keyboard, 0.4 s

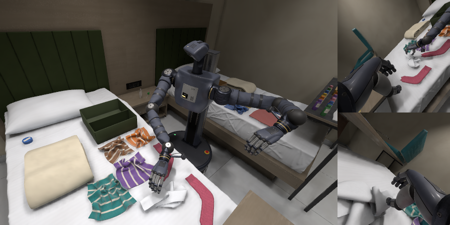R 6 781 455, -16 79 -59, -20 -62 -76, 42, tips 15 18 124, 21 75 125, 4 75 125, -12 74 121, -28 76 109. L 421 517 509, -25 97 -8, 91 26 33, 43, tips 15 -18 124, 21 -75 126, 4 -76 125, -13 -76 122, -27 -78 110. Base. Camera 1437, 4 56 83, 100 -7 0

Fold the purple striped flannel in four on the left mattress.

R> d1 r32 w13 i4 l1 x2 little 0 1 0 L> x1
